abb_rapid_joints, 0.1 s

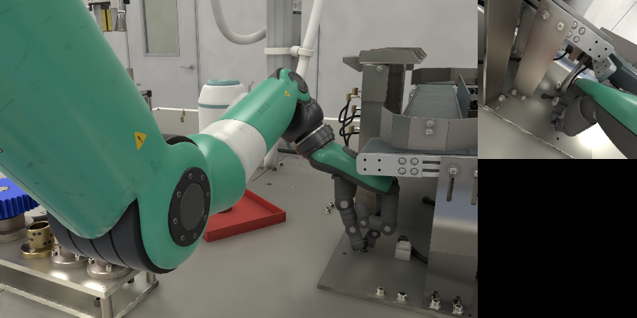R joints -2 30 71 -41 -100 84, 714 -115 882, 0 -6 -100, 0 -100 6, 0, tips 12 49 153, 32 64 155, 9 55 89. Camera 96 -194 1190, 86 42 -28, 44 -90 -2
MoveAbsJ [-2.2,30.4,70.8,-41.1,-99.7,84.3], vmax, fine, tool0;
g_MoveTo 0.0;
Set_thumb [12.5,48.5,153.1];
Set_index [32.2,64.3,155.3];
Set_middle [8.7,54.6,89.1];

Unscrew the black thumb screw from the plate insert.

MoveAbsJ [-2.1,30.3,70.8,-41.0,-99.7,84.3], vmax, fine, tool0;
Set_thumb [8.5,48.5,153.1];
Set_index [36.2,65.3,155.3];
Set_middle [8.7,54.6,89.2];
